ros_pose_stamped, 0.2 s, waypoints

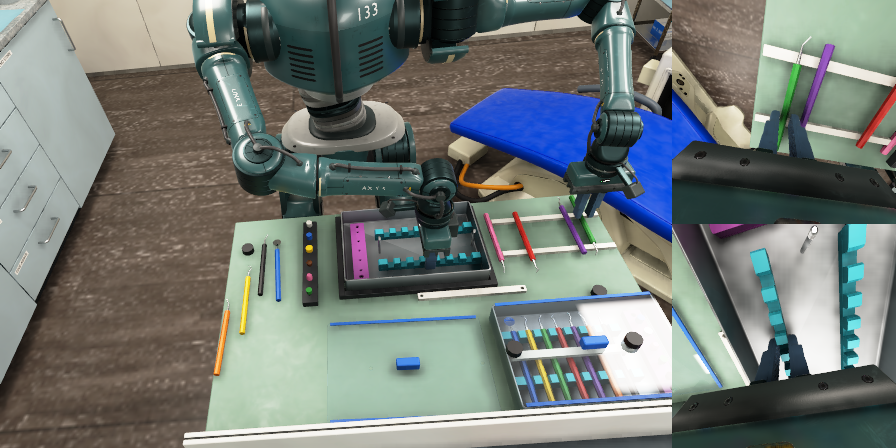R 359 153 872, 1 -1 -100, -100 0 -1, 14. L 271 490 883, 0 0 -100, -1 -100 0, 14. Base. Camera 979 5 1647, -69 -3 -72, 4 100 -8
right_pose: {position: {x: 0.3593, y: 0.1530, z: 0.8724}, orientation: {x: 0.706, y: -0.709, z: 0.004, w: 0.000}}
right_gripper: {position: 0.0136}
left_pose: {position: {x: 0.2713, y: 0.4899, z: 0.8825}, orientation: {x: 1.000, y: -0.005, z: -0.002, w: 0.001}}
left_gripper: {position: 0.0141}
base: {forward: 0.0000, left: 0.0000, turn_left: 0.000}

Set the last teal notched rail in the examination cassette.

right_pose: {position: {x: 0.3591, y: 0.1529, z: 0.8705}, orientation: {x: 0.706, y: -0.708, z: 0.003, w: 0.001}}
right_gripper: {position: 0.0000}
left_pose: {position: {x: 0.2716, y: 0.4901, z: 0.8732}, orientation: {x: 1.000, y: -0.005, z: -0.001, w: 0.001}}
base: {forward: -0.0001, left: 0.0000, turn_left: 0.000}
